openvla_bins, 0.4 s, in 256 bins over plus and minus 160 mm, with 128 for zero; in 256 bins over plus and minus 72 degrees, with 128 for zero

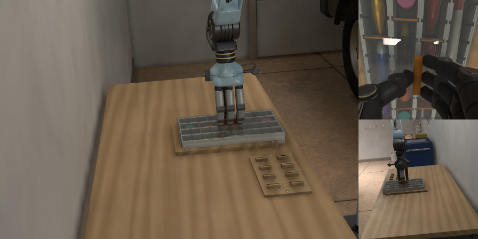R 152 -8 1708, 8 95 32, 7 31 -95, 10, tips 0 -19 175, 30 15 178, 0 14 178, -30 14 178. Camera 723, -7 -92 -38

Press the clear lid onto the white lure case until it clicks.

127 113 122 128 128 128 20 128 124 129 128 131 128 128 131 128 128 131 128
